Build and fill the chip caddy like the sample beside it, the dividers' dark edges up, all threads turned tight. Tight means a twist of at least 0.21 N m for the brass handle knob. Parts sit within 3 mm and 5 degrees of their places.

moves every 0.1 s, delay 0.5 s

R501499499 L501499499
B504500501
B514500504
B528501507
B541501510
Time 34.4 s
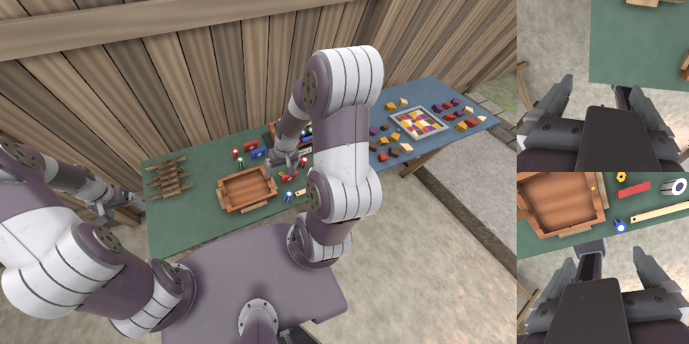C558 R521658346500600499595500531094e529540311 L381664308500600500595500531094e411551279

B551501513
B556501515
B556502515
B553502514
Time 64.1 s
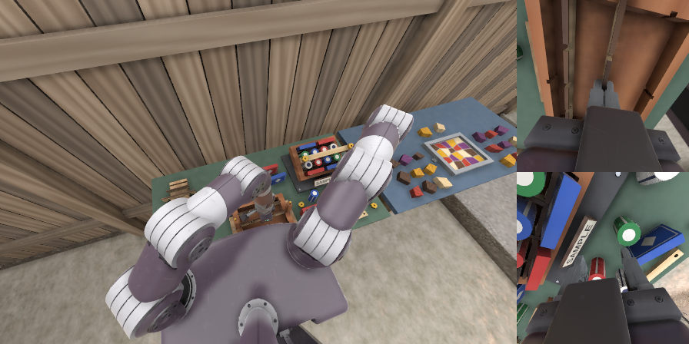C558 R598704361500600500588500452057e578585334 L505717318501600500531500405006e490593301

hold
L499490498
L497480499
L488468499
L477461499499500500505
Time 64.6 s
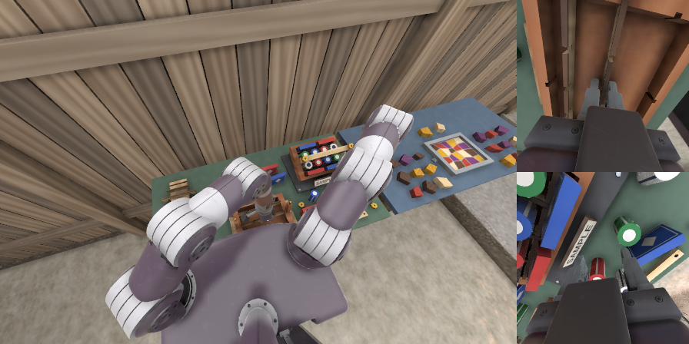C558 R598704361500600500588500452057e578585334 L506718318500600501531500405016e491595301

L465459500
L457460501499500501506
L453463500
L451467500
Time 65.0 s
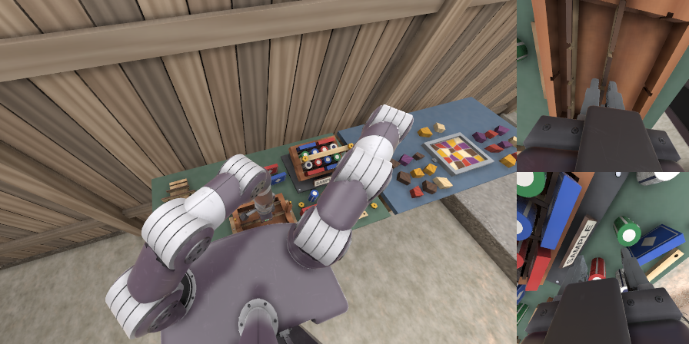C558 R598704361500600500588500452057e578585334 L505713318501600501531500405016e490591300

L447481500
L443496501
L441508501
L442514501
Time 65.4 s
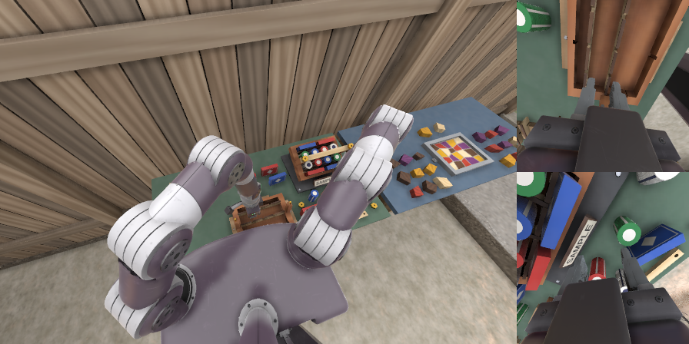C558 R598704361500600500588500452057e578585334 L490696319501600500531500405027e479575300

L443516500500500500500
L442517500
L442517500
L442517501
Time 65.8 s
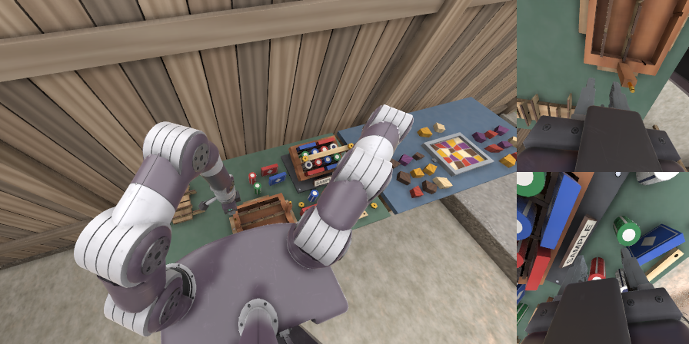C558 R598704361500600500588500452057e578585334 L468690320501600500531500405027e464566300

L442517500
L442517500
L443518500
L447518500
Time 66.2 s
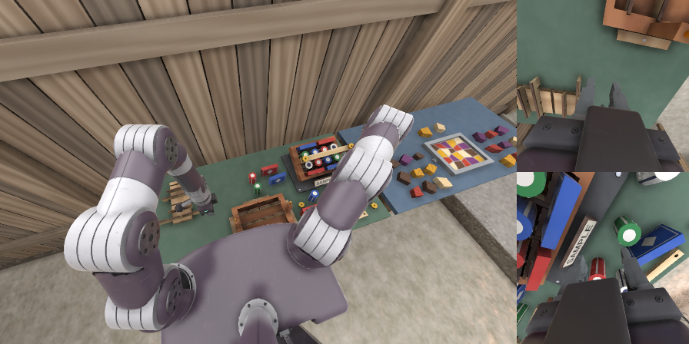C558 R598704361500600500588500452057e578585334 L445697320501600499531499405027e446571305

L461518499
L478516499
L490511499
hold
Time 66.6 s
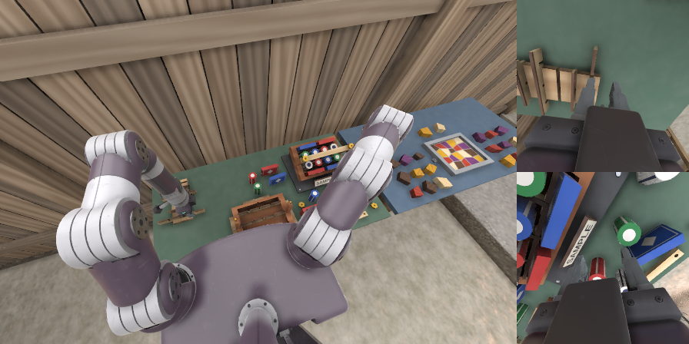C558 R598704361500600500588500452057e579585334 L422704321501600499531499405027e428578307

L499500499
hold
L499500499
L499503499501500500500
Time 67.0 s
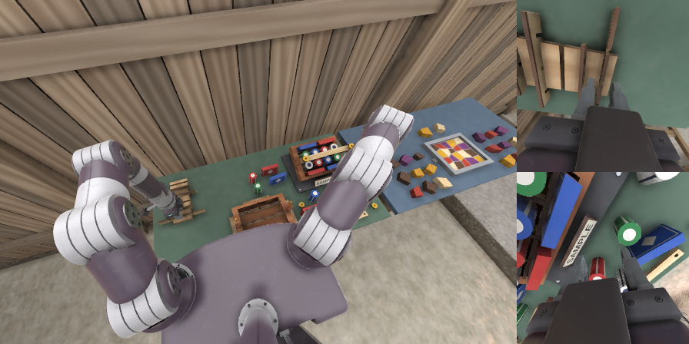C558 R599704361500600500588500452057e579585334 L409711321501600499531499405027e416586306

L499508498
L499514498
L500518499
L500515499
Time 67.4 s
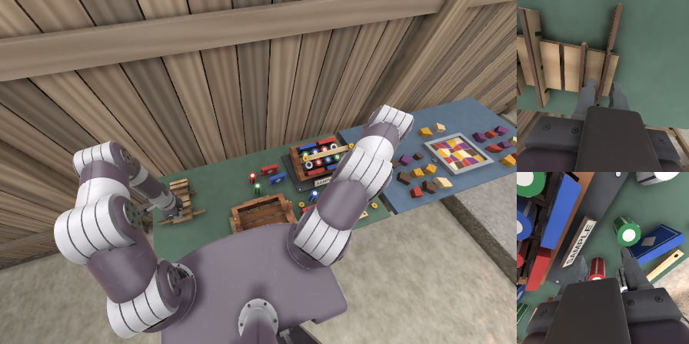C558 R598704361500600500588500452057e579585334 L408711321500600499531500405027e415587306

L499508499
hold
hold
L500499498501500500473
